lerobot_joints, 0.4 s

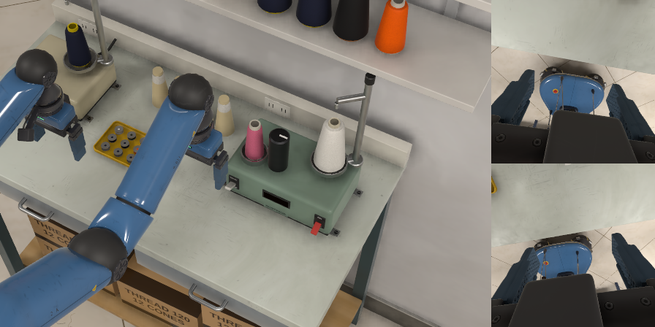R joints 0 49 65 0 -114 0, 684 -216 244, 0 0 -100, 0 -100 0, 94. L joints -13 40 74 0 -114 13, 632 90 196, 0 0 -100, 0 -100 0, 94. Torso joints 736. Camera -81 -750 1539, 51 29 -81, 49 -87 0
{"right_j1.pos": 0.0, "right_j2.pos": 49.2, "right_j3.pos": 65.3, "right_j4.pos": 0.0, "right_j5.pos": -114.4, "right_j6.pos": 0.0, "right_grip.pos": 100, "left_j1.pos": -12.9, "left_j2.pos": 39.8, "left_j3.pos": 74.1, "left_j4.pos": 0.0, "left_j5.pos": -113.9, "left_j6.pos": 12.8, "left_grip.pos": 100, "t1.pos": 736.0}

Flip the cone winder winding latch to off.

{"right_j1.pos": 0.2, "right_j2.pos": 46.2, "right_j3.pos": 67.3, "right_j4.pos": 0.0, "right_j5.pos": -108.0, "right_j6.pos": -0.1, "right_grip.pos": 57, "left_j1.pos": -12.9, "left_j2.pos": 39.8, "left_j3.pos": 74.1, "left_j4.pos": 0.0, "left_j5.pos": -113.9, "left_j6.pos": 12.8, "left_grip.pos": 100, "t1.pos": 736.0}
